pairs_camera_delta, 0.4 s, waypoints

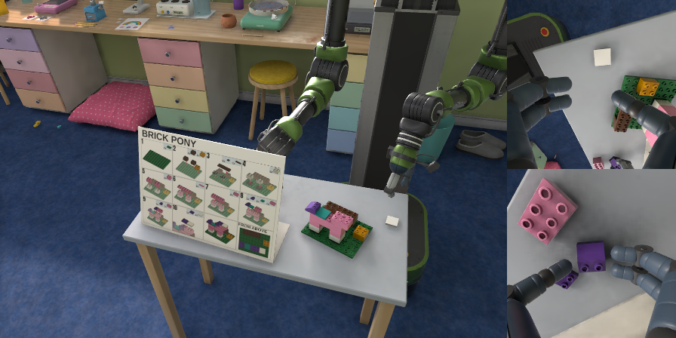R 37 63 1215, 5 76 65, 54 53 -66, 42, tips 0 -30 130, 12 29 131, -12 29 131. L 392 58 1054, 5 76 65, -61 54 -58, 43, tips 0 31 130, 12 -29 131, -12 -29 131. Base. Camera 848, -5 -76 -65

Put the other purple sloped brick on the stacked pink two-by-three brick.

R: position x=+1 y=+9 z=+7 rotation rx=-0.1 ry=+0.0 rz=+0.0 grip=-18 thumb thumb_x=+0 thumb_y=+9 thumb_z=+0 index index_x=+0 index_y=-9 index_z=+0 middle middle_x=+0 middle_y=-9 middle_z=+0 | L: position x=+0 y=+0 z=+0 grip=+1 thumb thumb_x=+0 thumb_y=+0 thumb_z=+0 index index_x=+0 index_y=+0 index_z=+0 middle middle_x=+0 middle_y=+0 middle_z=+0 | base forward=+0 left=+0 turn_left=+0.0
